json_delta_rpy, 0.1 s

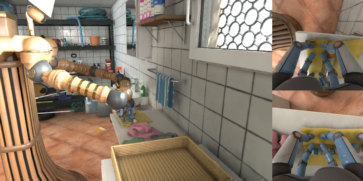R 606 -59 34, 0 0 -100, 68 73 0, 35, tips 0 -28 179, 28 0 178, 0 27 179, -28 0 179. L 606 111 32, -1 1 -100, 68 73 0, 36, tips 0 28 179, 27 0 179, 0 -28 179, -27 0 179. Base. Camera 264 -1393 611, 29 92 -25, 95 -31 -1

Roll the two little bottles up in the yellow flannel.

{"right": {"position": {"x": 0.1, "y": 0.2, "z": -1.0}}, "left": {"position": {"x": -0.1, "y": -0.1, "z": -0.6}, "grip": 0.19}}
